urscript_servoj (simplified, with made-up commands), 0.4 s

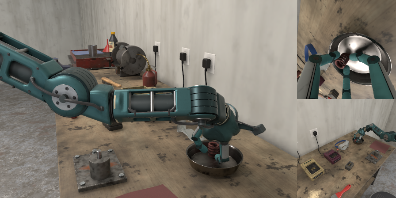R joints 24 54 38 56 -60 130, 710 -126 40, 24 37 -90, -91 -24 -34, 34, tips 0 -28 153, 16 9 149, -26 15 152. Torso joints 685. Camera 323 -667 393, 32 90 -30, 94 -34 -1
servoj([0.4218, 0.9457, 0.6649, 0.9720, -1.0481, 2.2615])
rq_move(196)
set_thumb([0.000, -0.028, 0.153])
set_index([0.016, 0.009, 0.149])
set_middle([-0.026, 0.015, 0.152])
set_torso([0.685])

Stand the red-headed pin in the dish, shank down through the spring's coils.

rq_move(185)
set_thumb([0.000, -0.028, 0.152])
set_index([0.024, 0.014, 0.152])
set_middle([-0.025, 0.015, 0.152])
